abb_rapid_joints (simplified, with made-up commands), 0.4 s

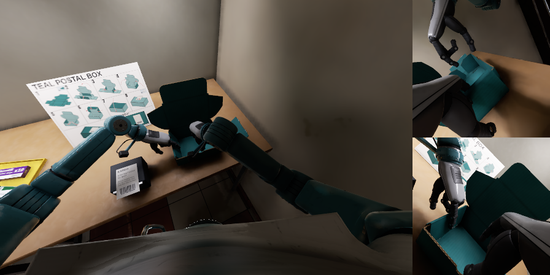R joints 32 11 -50 117 6 -89 34, 435 -5 957, 9 3 -100, 93 37 10, 33, tips 15 13 124, 15 80 125, 6 43 74. L joints 39 36 -44 91 78 -67 -50, 451 137 884, 0 -6 -100, -16 99 -6, 32, tips 15 -22 124, 11 -102 124, 7 -35 64. Torso joints 369. Base. Head -6 54. Camera 121 -7 1416, 59 -6 -81, -10 -99 0
T_ROB_R: MoveAbsJ [32.0,11.5,-49.6,116.9,6.4,-88.7,34.4], v10, fine, tool0;
T_ROB_R: g_MoveTo 33.1;
T_ROB_R: Set_thumb [15.3,13.4,124.1];
T_ROB_R: Set_index [15.3,79.8,125.2];
T_ROB_R: Set_middle [6.4,43.3,74.5];
T_ROB_L: MoveAbsJ [38.9,35.7,-44.3,91.5,78.2,-67.1,-50.0], v10, fine, tool0;
T_ROB_L: g_MoveTo 32.1;
T_ROB_L: Set_thumb [14.8,-21.5,124.3];
T_ROB_L: Set_index [10.8,-102.1,123.6];
T_ROB_L: Set_middle [7.0,-35.3,64.4];
Set_torso [369.0];
Set_base [0.0,0.0,0.0];
Set_head [-5.8,53.9];

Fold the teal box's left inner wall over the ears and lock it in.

T_ROB_R: MoveAbsJ [32.7,13.3,-50.6,114.6,-2.5,-91.9,47.7], v150, fine, tool0;
T_ROB_R: g_MoveTo 32.9;
T_ROB_R: Set_thumb [15.3,13.9,124.1];
T_ROB_R: Set_index [15.4,80.1,125.2];
T_ROB_R: Set_middle [5.6,43.2,74.0];
T_ROB_L: MoveAbsJ [39.0,35.5,-44.9,91.2,77.3,-67.3,-49.8], v10, fine, tool0;
T_ROB_L: g_MoveTo 30.6;
T_ROB_L: Set_thumb [14.8,-21.7,124.3];
T_ROB_L: Set_index [11.0,-98.6,124.9];
T_ROB_L: Set_middle [6.8,-36.4,65.9];
